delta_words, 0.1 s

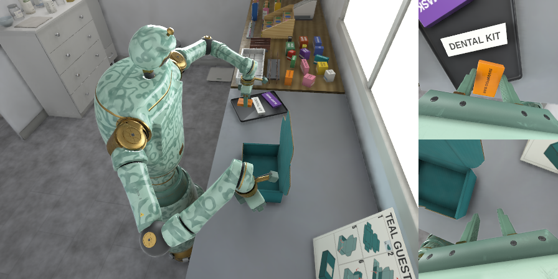R 103 776 451, 30 94 14, 39 1 -92, 39. L 139 862 1108, -1 100 0, -28 0 -96, 49. Base. Camera 927, -5 72 70, 100 7 0

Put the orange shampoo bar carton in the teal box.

R right 0 L up 1 near 4 tipaway 0 close 3 B500500500
